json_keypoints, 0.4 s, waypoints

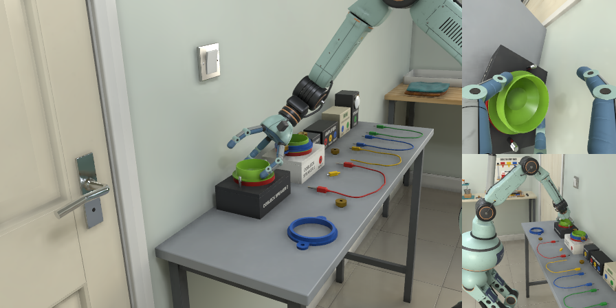R 461 403 123, 16 75 -64, 91 13 39, 114, tips 0 -56 148, 65 38 147, -53 35 147. Base. Camera -485 1140 566, 77 -55 -33, -60 -80 -5
{"arm": {"points": [441.9, 312.5, 199.5, 400.0, 394.0, 97.1, 522.2, 411.9, 148.8], "thumb": [0.0, -56.4, 147.8], "index": [64.8, 37.6, 146.9], "middle": [-53.1, 35.0, 146.8]}, "base": [0.0, 0.0, 0.000]}

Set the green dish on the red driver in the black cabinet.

{"arm": {"points": [418.0, 320.5, 242.7, 369.8, 390.6, 132.4, 499.6, 416.1, 182.8], "thumb": [0.0, -65.5, 147.8], "index": [61.3, 35.8, 146.9], "middle": [-59.8, 37.0, 146.9]}, "base": [0.0, -0.1, 0.000]}
